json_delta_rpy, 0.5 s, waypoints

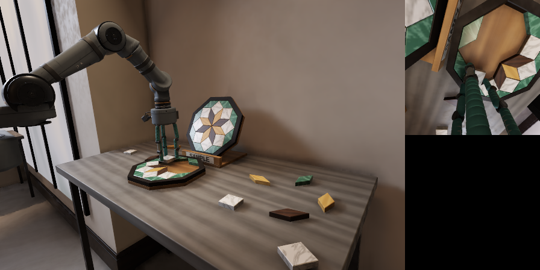R 623 -89 46, 0 1 -100, -39 -92 -1, 58. Base. Camera 76 -834 317, 70 68 -21, 69 -72 -6

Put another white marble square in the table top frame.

{"arm": {"position": {"x": 1.4, "y": 1.8, "z": -6.3}, "rotation": {"roll": 0.0, "pitch": -0.1, "yaw": 0.0}, "grip": 0.57}}
